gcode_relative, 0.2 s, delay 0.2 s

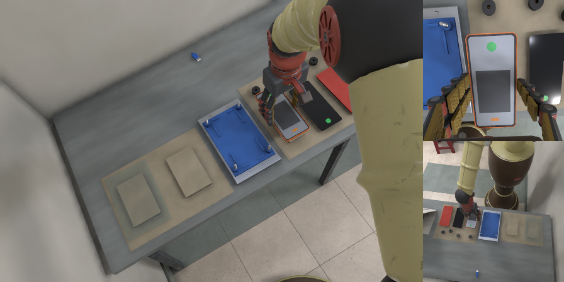R 430 -461 90, 0 0 -100, -48 -88 0, 73. Base. Camera 236 -27 900, 33 -29 -90, -82 -55 -13

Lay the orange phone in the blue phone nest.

G91 G1 X0.1 Y-0.7 Z-0.4 A-0.1 B0.1 C0.5 S64.9
